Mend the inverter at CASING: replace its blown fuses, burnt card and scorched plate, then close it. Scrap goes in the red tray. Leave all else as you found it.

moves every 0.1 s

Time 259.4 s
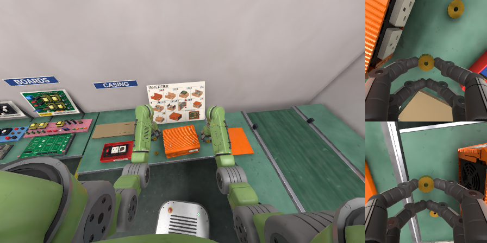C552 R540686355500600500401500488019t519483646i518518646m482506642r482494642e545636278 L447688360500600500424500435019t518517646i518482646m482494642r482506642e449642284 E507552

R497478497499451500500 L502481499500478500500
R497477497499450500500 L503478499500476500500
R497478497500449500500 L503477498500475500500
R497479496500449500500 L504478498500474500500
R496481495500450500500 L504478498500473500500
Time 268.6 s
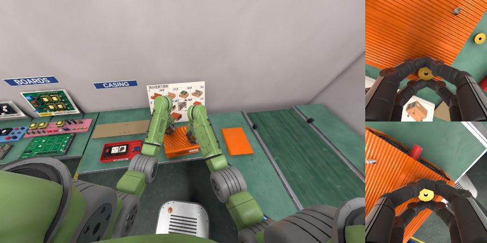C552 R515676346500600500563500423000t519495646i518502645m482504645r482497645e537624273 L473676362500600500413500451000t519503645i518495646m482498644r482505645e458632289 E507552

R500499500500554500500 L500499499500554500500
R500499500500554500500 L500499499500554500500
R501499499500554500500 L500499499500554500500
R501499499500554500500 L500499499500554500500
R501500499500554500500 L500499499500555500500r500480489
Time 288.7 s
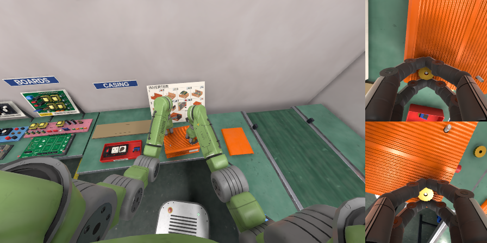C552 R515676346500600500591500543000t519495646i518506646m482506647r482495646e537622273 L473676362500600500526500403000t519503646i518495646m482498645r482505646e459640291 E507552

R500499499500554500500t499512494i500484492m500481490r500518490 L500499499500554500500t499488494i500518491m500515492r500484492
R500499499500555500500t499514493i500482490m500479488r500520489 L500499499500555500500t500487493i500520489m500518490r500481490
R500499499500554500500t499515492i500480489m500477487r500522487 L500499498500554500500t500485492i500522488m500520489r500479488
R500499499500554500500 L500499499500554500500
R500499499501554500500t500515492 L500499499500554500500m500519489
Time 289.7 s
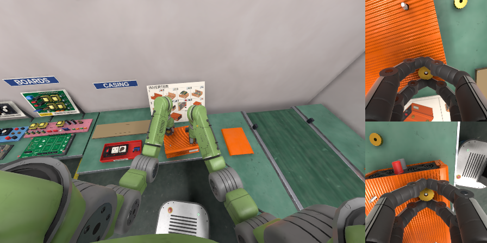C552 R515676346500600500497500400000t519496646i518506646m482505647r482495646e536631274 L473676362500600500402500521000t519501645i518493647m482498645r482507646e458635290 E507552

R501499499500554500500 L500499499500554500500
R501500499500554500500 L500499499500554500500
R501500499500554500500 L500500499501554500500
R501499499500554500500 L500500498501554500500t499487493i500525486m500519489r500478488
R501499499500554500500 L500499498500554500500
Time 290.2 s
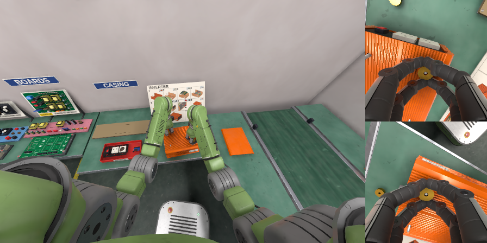C552 R515676346500600500414500450000t519496646i518506646m482506647r482495646e536634275 L473676362500600500466500594000t519501645i518492648m482497645r482507646e458632289 E507552

R500499499500555500500 L500500499500555501500
R500499499500554500500 L500500499500554500500
R501499499500554500500 L500499498500554500500
R501499499500554500500 L500499498500554500500
R500499499500554500500 L500499499500554500500
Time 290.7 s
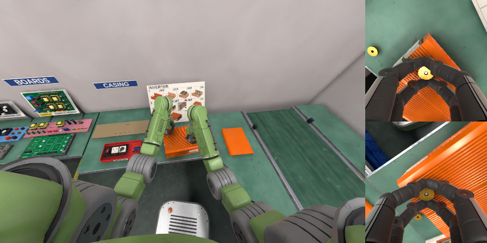C552 R515676346500600500412500548000t519496646i518506646m482506647r482495646e536638276 L473676362500600500562500578000t519501646i518492648m482497645r482507646e458628288 E507552

R500499499500554500500 L500499499500554500500
R501500499500554500500 L500499499501554500500
R501499499500554500500 L500499499501554500500
R500499499501550500500t499513493i500482490m500480488r500519489 L500499499500550500500t500490494i500522488m500516491r500480490
R500500499501541500500t499504497i500492495m500491494r500508495 L500500499500541500500t500499497i500512493m500506496r500491495
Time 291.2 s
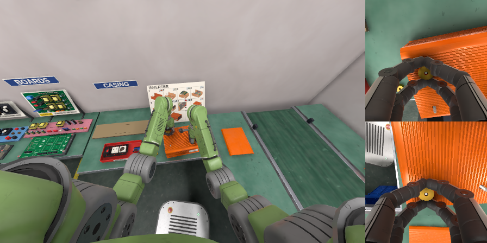C552 R515676346500600500492500600000t519496646i518506646m482505646r482495646e536640277 L474676362500600500600500490000t519502646i518492648m482497645r482507646e458624287 E507552

R501499499500529500500t499494500i500504500m500504499r500495500 L500499499500529500500t499509500i500499498m500493500r500502499
R501499499500517500500t500491501i500508501m500508501r500491501 L500499499500517500500t499511501i500494499m500489501r500507500
R500499499500502500500m500507501 L500499499500502500500
R500499499500485500500t500495501i500506502r500493501 L500499499500486500500t500506502i500494501m500492502
R501499498500469500500t500498500i500503501r500497500 L500499499500470500500t500502501i500497501m500497501
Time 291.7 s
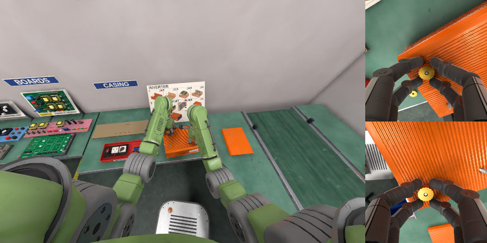C552 R515676346500600500511500599011t519486647i518513646m482513647r482487647e535641277 L473676362500600500596500472011t518514647i518487646m482487646r482514646e458624287 E507552

R501499498500456500500i500501500r500499500 L501499499500455500500m500499500
R500499499500448500500 L501499499501447500500
R500499499500445500500 L500500498500446500500
R500500499500445500500 L500500498500445500500
R500499499500445500500 L500499499500445500500
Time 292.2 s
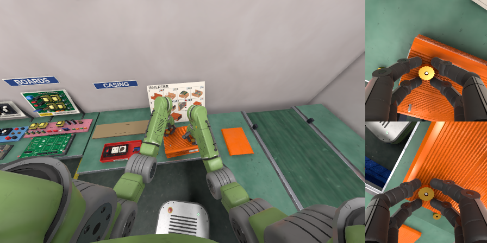C552 R515676346500600500426500567013t519486647i518514646m482514647r482485647e536639276 L473677362500600500579500561013t518515647i518486647m482486646r482515646e458628288 E507552

R501499499500445500500 L501499499500445500500
R501499499500445500500 L500499499500445500500
R500499499500445500500 L500499499500445500500
R500499498500445500500 L500499499500445500500
R500499499500445500500 L500499499500445500500
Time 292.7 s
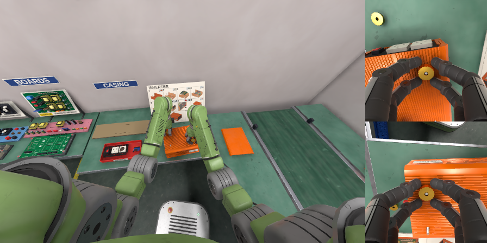C552 R515676346500600500405500470013t519485647i518514646m482514647r482485647e536636275 L473676362500600500487500599013t518515647i518485647m482486646r482515646e458632288 E507552

R500500499500446500500 L501499499500445500500
R500499499500445500500 L501500499500445500500
R501499499500445500500 L500499499500445500500
R500499499500445500500 L500499499500445500500
R500500498500445500500 L500499499500445500500
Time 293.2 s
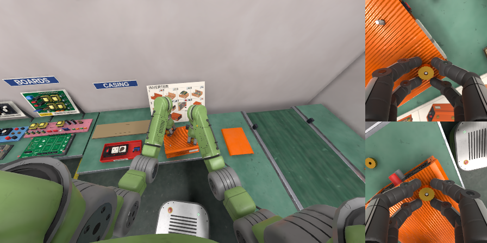C552 R515676346500600499477499403013t519485647i518514646m482514647r482485647e536632275 L473676362500600500408500539013t518515647i518485647m482486646r482515646e458635289 E507552

R500499499501445500500 L500499499500445500500
R501499499501445500500 L500499499500445500500
R501499499500445500500 L501500499500445500500
R501500499500445500500 L500499499500445500500
R500500499500445500500 L500499499500445500500
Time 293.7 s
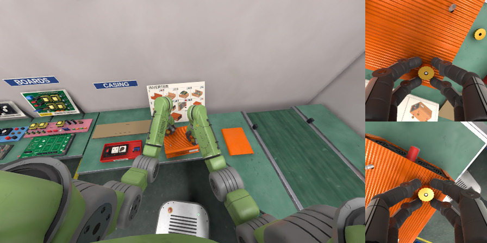C552 R515676346500600500572500431013t519485647i518514646m482514647r482485647e536628274 L473676362500600500419500441013t518515647i518485647m482486646r482515646e458638290 E507552

R500499498500445500500 L500499499500445500500
R500499498500445500500 L500499499500445500500
R500499499500445500500 L500499498500446500500
R500499499500445500500t500505500i500495500m500495500r500505500e501480499 L500499499501445500500t500494499i500506499m500505500r500495500
R501499499500445500500 L500499499501445500500
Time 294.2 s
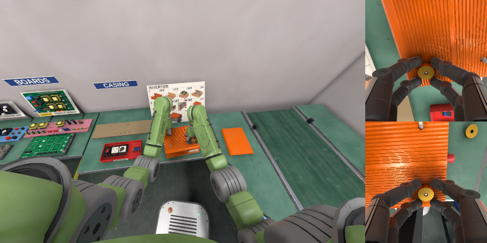C552 R515676346501600500596500527011t519487647i518513647m482513647r482486647e537622273 L473677362500600500510500400011t518513647i518487647m482486646r482514647e459640291 E507552

R501499499500452500500t500505500i500495500m500495500r500505500 L501499498500451500500t500494500i500505500m500505500r500495500
R500499499500463500500t500505500i500495500m500494500r500505500 L501499499500463500500t500495500i500504500m500505500r500495500
R500499499500476501500t500505500i500495500m500494500r500505500 L500499499500477500500t500501500i500504500m500505500r500495500
Rt500501499i500499499m500498499r500501499 L500499499500490500500i500505500m500505500r500495500
R501500499500498500500t500507497i500490496m500490496r500510496 Lt500494498i500507497m500507497r500493497
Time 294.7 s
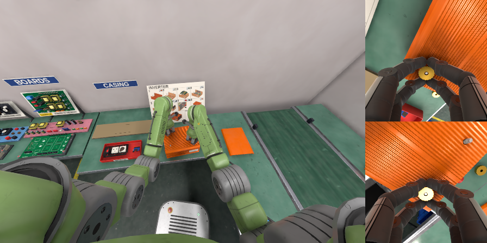C552 R515676346500600500565500576000t519493647i518507647m482506647r482492647e537618272 L473677362500600500564500423000t518509647i518494647m482493647r482507647e459641292 E507552

Rt500511495i500484492m500484492r500517492 Lt500488496i500511494m500512494r500488494
Rt500510496i500486494m500486493r500515494 Lt500487495i500513493m500514492r500486492
R500499499500507500500r500513494 L500499499500506500500t500489495i500515492m500514492r500485492
R500499499500517500500t500511495i500485493m500484492r500515493 L500498499500517500500t500489495i500516492m500515492r500484492
R500499499500530500500i500484492m500483491r500516492 L500498499500530500500
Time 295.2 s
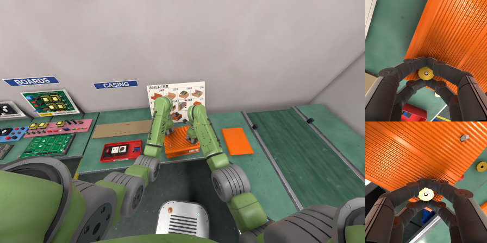C552 R515676346500600500573500568000t519494646i518505646m482505646r482494646e537619273 L473677362500600500554500416000t518505646i518494646m482495646r482506646e459641292 E507552

R500499499501542500500 L500498499501542500500i500515492m500514493r500485492
R500499499501549500500 L500498499501550500500
R500499498500552500500t500513494i500482491m500481490r500518491 L500499499500552500500t500488494i500516491m500515492r500484491
R500499499500553500500t500514492i500480489m500479488r500520489 L500499499499552500500t500487493i500519490m500517491r500481490
R500500499500552500500t500516492i500478488m500477487r500522488 L500499499500552500500t500486493i500521489m500519490r500479489
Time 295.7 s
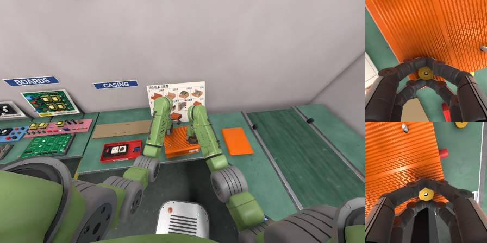C552 R515676346500600500599500486000t519495646i518505646m482505646r482495646e537623273 L473677362500600500469500405000t519505646i518494646m482495646r482506646e459640291 E507552

R500500499500552500500 L500499499500552500500t500485492i500522488m500520488r500478488
R500499499500552500500 L500499499500552500500
R501499499500552500500 L500499499500552500500m500520489
R501500499500552500500 L500499499500552500500
R500500499500552500500 L500499499500552500500
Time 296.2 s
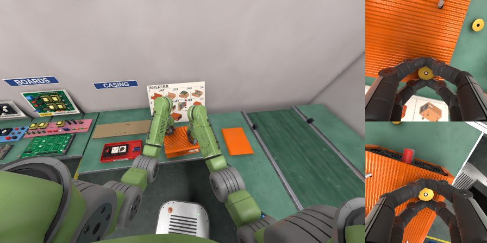C552 R515676346500600500543500410000t519495646i518505646m482505646r482495646e537627273 L473677362500600500404500473000t519504646i518494646m482496645r482506646e458638290 E507552

R500499499500552500500 L500499499500552500500
R500499499500552500500 L500499499500552500500
R501500500500552500500 L500499499500552500500
R501500499500553500500 L500499499501553500500
R501499499500552500500 L500498499501552500500
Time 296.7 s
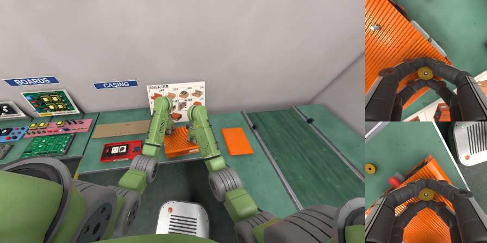C552 R515677346500600500449500414000t519495646i518505646m482505646r482495646e536632274 L474677362500600500425500566000t519504646i518494646m482496645r482506646e458635289 E507552

R500499499500552500500 L500499499500552501500
R501499499500552500500 L500499499500552501500
R501499499500552500500 L500499498500552500500
R501499499500552500500 L500499499500552500500
R500499499500552500500 L500499498500552500500
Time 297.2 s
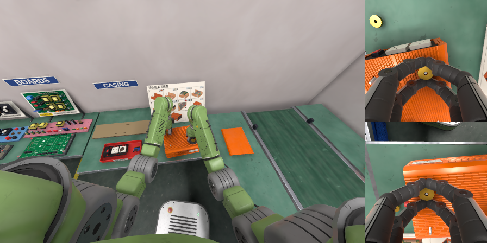C552 R515676346500600500400500495000t519495646i518505646m482505646r482495646e536635275 L473677362500600500512500599000t519504646i518494646m482496645r482506646e458631288 E507552

R500500499500552500500t499513493i500482490m500480489r500519490 L500499498500552500500
R499499499500552500500t499515492i500479489m500480489r500519489 L500499499500552500500
R500499499500552500500i500480489m500478488r500520489 L500499499500552500500t500489494i500517491m500515492r500483491
R501499499500552500500t500513493i500482490m500480489r500518490 L500499499500552500500t500491495i500515492m500513493r500485492
R501500499500552500500t500515492i500480489m500477487r500520488 L500499499500552500500t500490495i500516492
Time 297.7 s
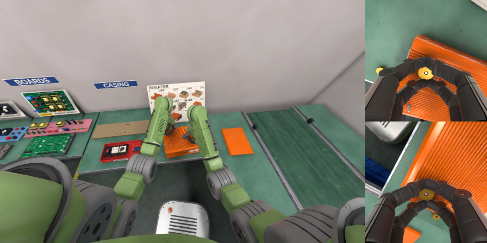C552 R515676346500600500440500580000t519495646i518503645m482505647r482496646e536638276 L473676362500600500589500545000t519503645i518494646m482497645r482506646e458628288 E507552

R500500499500552500500t500511494i500486493m500483491r500514492 L500500499500552500500m500514493r500483492
R500499500500552500500t500512494m500482491r500516492 L500500499500552500500t499489494i500519490m500515491r500481490e499487499
R501499500500541500500t500514493i500483491m500479489r500518490 L500500499500541500500t499490495i500517492m500514493r500483492
R501499499500520500500t500516492i500480489m500480489r500519490 L500499499500520500500t499489494i500518490m500515492r500482490
Rt499513494i500484491m500481490r500517491 Lt500492496i500515493m500511495r500485493
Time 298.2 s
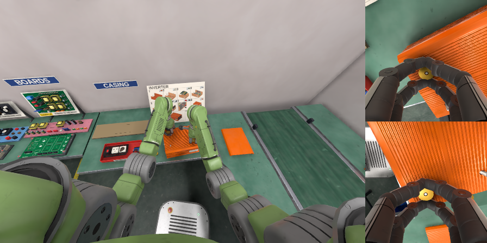C552 R515677346500600499512501599000t519495646i518503645m482504646r482497645e536640277 L473677362500600500596500471000t519502645i518494646m482498644r482506646e458623287 E507552

Rt499512494i500486493m500483491r500515492 Lt500491495i500517491m500513493r500483491
Rt499514493i500483491m500480489r500517491 Lt500491496i500516492m500512494r500484492
R501500499501507500500t500511494i500486493m500483491r500515492 L501500499500507500500
R501500499501520500500t500512494m500482491 L501500499500520500500t499490495
R500499499500529500500t500513493i500484491m500480489r500517491 L501499499500529500500
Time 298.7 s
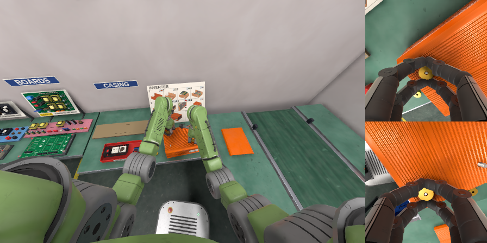C552 R515677347501600500531500595000t519493647i518503645m482506647r482496646e536641277 L473677362500600500588500453000t519504646i518493646m482497645r482507647e458623287 E507552

R500500499500532501500t499515493i500483491m500479489r500518491 L500499499500532500500
R501499499500524501500t499513494i500486493m500482491r500515493 L500499499500524500500
R501499498500511500500t499514493i500485492m500481490r500516492 L500499499500511500500
R500499498t500516492i500483491m500479489r500518490 Lt499494497i500511495m500507497r500489495
Rt500517491i500481489m500477487r500520489
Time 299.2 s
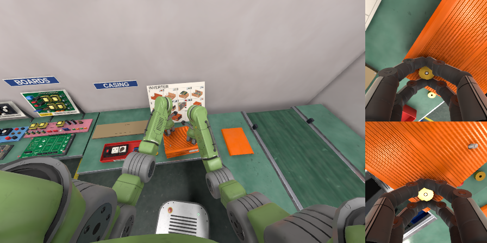C552 R515677346500600500556500583000t519493647i518503645m482506647r482496646e535641277 L473677362500600500571500430000t519504646i518493646m482496645r482507647e458621287 E507552

R500499498500500500500t500518491i500480489m500476486r500521488
Rt500515492i500483490m500479488r500518490 Lt500495498i500509496m500506497r500491496
Rt500505496i500494496m500491494r500507496 Lt500502499i500502498m500499499r500498498
Rt500494499i500508500m500505499r500493500 Lt500509500i500493500m500491501r500506499
R501499499t499491500i500513502m500510500r500488501 Lt499511500i500490500m500488501r500509500
Ri500513502
Rr500493501
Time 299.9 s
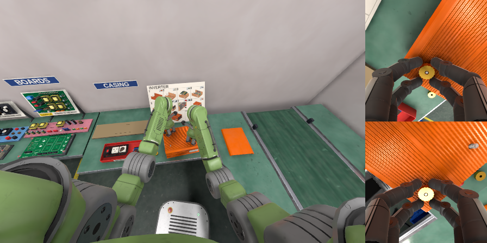C552 R515677346500600500556500583012t518485647i518514646m482514647r482487646e536641277 L473677362500600500572500430014t518515646i518485646m482486646r482514646e458621287 E507552

Rt500498500 L501500499
Ri500501500
hold
hold
R500496499 L500494499t500506500i500494500m500494500r500506500
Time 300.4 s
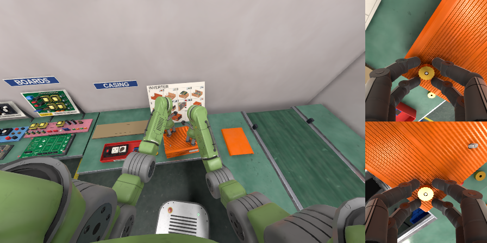C552 R515677346500600500556500583018t518483647i518517647m482516647r482484647e535641277 L473677362500600500572500430018t518517646i518483646m482483646r482516647e458621287 E507552

R500490499 L500486499500498500500t500509500i500491500m500491500r500510500
R502485501500492500500t500495500i500505500m500506500r500494500 L499482495500486500500
R505481506500478500500t500491500i500509500m500509500r500490500 L495483489500468500500r500505500
R510484514500466500500 L491488482500456500500
R515492524500459500500m500505500r500495500 L487494475500452500500
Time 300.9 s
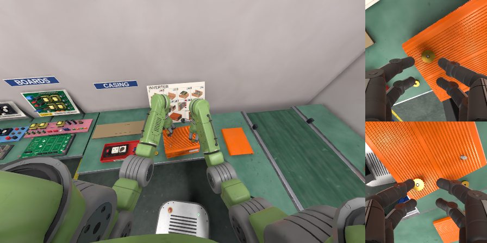C552 R518670351500600500522500597034t518475647i518525647m482524647r482475647e536635280 L470669357500600500596500474035t518525646i518474647m482475646r482526647e456621284 E507552

R519497531500456500500 L484499471500451500500
R520499534500456500500 L483500471500451500500
R521500533501456500500 L485503472499452500500
R521502532501456500500 L486507474499452500500
R518507529501456500500 L488512477499451500500
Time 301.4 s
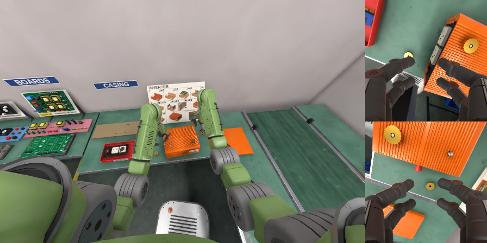C552 R529670370500600499443501582035t518474647i518526647m482526647r482474647e539626294 L462671343500600501579499561035t518525646i518474647m482474646r482526647e452628269 E507552

R515514524501456501500 L491517482499451500500
R512522518501456501500 L493523486499452501500
R509529513501456500500 L495528490499452501500
R506532509501459500500 L496528492500455500500
R505529507501466500500 L497526494500460500500
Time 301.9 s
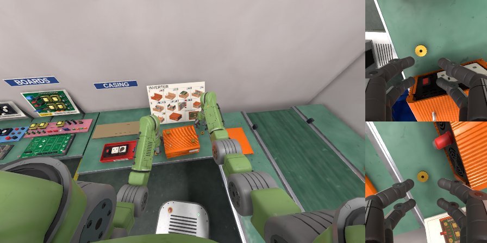C552 R534684378500600499401500517035t518474647i518526647m482526647r482474647e541621301 L459685336500600500504500600035t518525646i518474647m482474646r482526647e451639262 E507552

R503522504501474500500 L498520495500469500500
R502514501501483500500 L499513496500480500500
R501508500501491500500 L499507497500489500500
hold
Re501494500 L500499499501499500500
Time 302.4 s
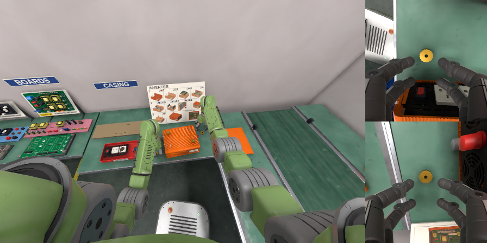C552 R535690380500600500400500494035t518474647i518526647m482526647r482474647e542620303 L458690336500600500477500597035t518525646i518474647m482474646r482526647e451643260 E507552

R501499498501500500500
hold
hold
R500510499 L501510499
R500520499t500503500i500497500m500496500r500503500 L501520499t500498500i500503500m500502500r500497500
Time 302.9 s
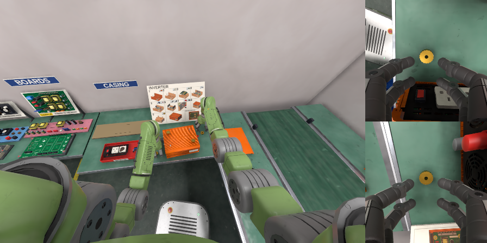C552 R535693379500600500400500494035t518474647i518526647m482526647r482474647e542620303 L458693336500600500477500597035t518525646i518474647m482474646r482526647e451644260 E507552

R500521498t500509500i500491500m500491500r500509500 L500521499t500492500i500508500m500508500r500491500
R500514499t500512500i500488500m500487500r500512500 L500515500500500500500t500489500i500512500m500511500r500488500
R500508499t500503499i500497499m500497499r500503499 L500508499t500490500i500511500m500511500r500489500
Rt500504498i500493497m500493497r500506497 Lt500498499i500505498m500504499r500495498
Rt500509496i500486494m500488494r500511495 Lt500494497i500512495m500508496r500491495
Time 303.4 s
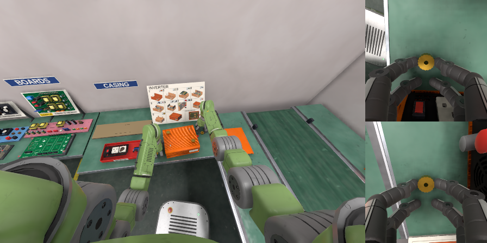C552 R535699380500600500400500494021t518482646i518519646m482514645r482485645e541619305 L458699336500600500477500597021t518518647i518482647m482486646r482513646e451646260 E507552

Rt500513495i500481493m500483493r500517493 Lt500488494i500519491m500513493r500486492
Ri500482493r500513495 Lm500512494
Rt500514495i500481493m500492497r500509497 Lt500486494i500520492m500510496r500491496
Lt500486495m500508497r500493498
R500498498 L500499499
R500494498 L500494499
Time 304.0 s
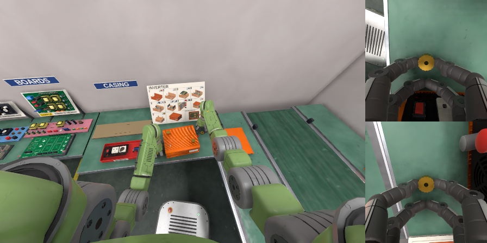C552 R535699379500600500400500494019t518483646i518518646m482506642r482494642e541620304 L458699336500600500477500597019t518517646i518483646m482493642r482505642e451646259 E507552

R500488499 L500489499
R500483498 L500483499
R501480498 L500480499
R501487498 L501486499
R501494499 L501495499
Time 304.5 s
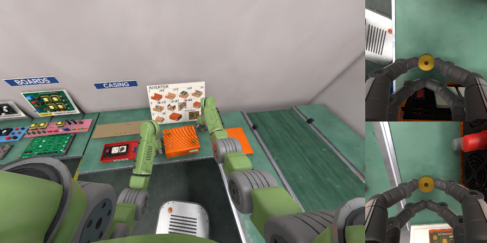C552 R535692379500600501400500494019t518483646i518518646m482506642r482494643e542621302 L458691336500600500477500597019t518517646i518483646m482493642r482505642e451644260 E507552

hold
hold
R499497498500493500500 L500497499500494500500
R499493498500484500500 L501494499500486500500
R499487497500472500500 L501490499500474500500
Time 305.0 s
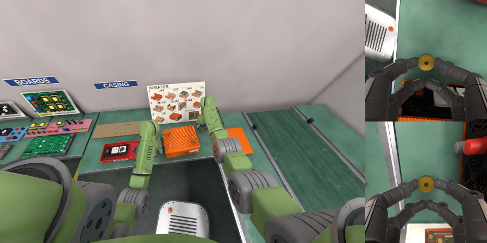C552 R534690379500600500401500483019t518483646i518518646m482506642r482494643e542620302 L458690335500600500467500594019t518517646i518483646m482493642r482505642e451644260 E507552

R499481497500461500500 L501486498500464500500
R498480497500455500500 L501484499500458500500
R497479497500452500500 L502483499500455500500
R498479496499450500500 L502483499500454500500
R498478497499450500500 L502482499500453500500
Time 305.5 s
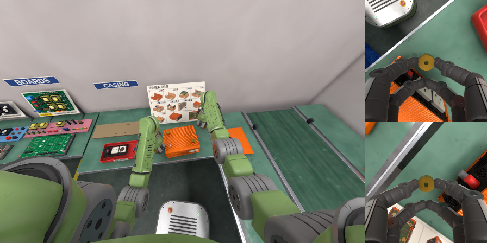C552 R533680378500600500447500415019t518483646i518518646m482506642r482494643e541618301 L459682335500600501410500544019t518517646i518483646m482493642r482505642e451644262 E507552

R497480496500451500500 L502482499499453500500
R497481496500451500500 L502483499499454500500
R496483494500450500500 L502484499500454500500
R494485493500450500500 L503485499500453500500
R492489491500450500500 L503487498500453500500
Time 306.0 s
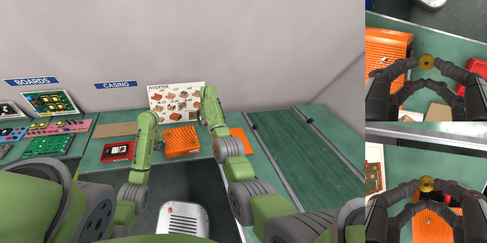C552 R531670376500600500536500407019t518483646i518518646m482506642r482494643e540614299 L460673335500600500409500458019t518517646i518483646m482493642r482505642e451639264 E507552

R490491491500451500500 L504488498500454500500
R489493490500451500500 L506489498500454500500
R488496489500451500500 L507490498500454500500
R487499487500450500500 L509493498500453500500
R485500486500450500500 L512495497500453500500
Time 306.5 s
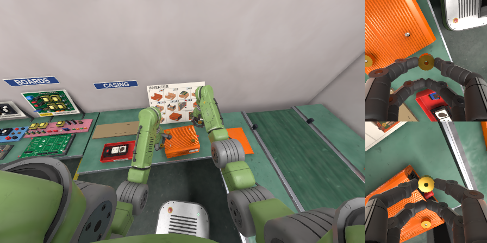C552 R524668371500600500596500474019t518483646i518518646m482506642r482494643e538612295 L463668335500600500474500403019t518517646i518483646m482493642r482505642e452633264 E507552

R485501486500451500500 L515499496500453500500i500519493
R484501486500452500500 L516501497500454500500
R486502488500456500500 L514502497501460499500
R488501490500462500500 L512501497501466499500
R492500492499474500500 L508501498500476500500
